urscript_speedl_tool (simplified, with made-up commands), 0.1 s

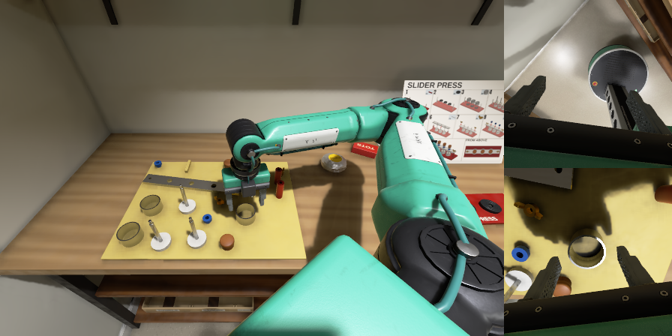R -15 457 367, -1 100 1, 98 0 21, 76. L -460 199 -61, 0 100 0, 80 0 61, 110. Base. Head -37 42. Camera 528, 0 67 75, 100 0 0

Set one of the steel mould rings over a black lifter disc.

right: speedl(in_tool([0.006, -0.009, 0.012, 0.00, 0.00, 0.00]), a=5)
right: rq_move(79)
left: speedl(in_tool([0.000, 0.000, 0.000, 0.00, 0.00, 0.00]), a=5)
left: rq_move(0)
set_base([0.000, 0.000, 0.00])
set_head([0.00, 0.00])
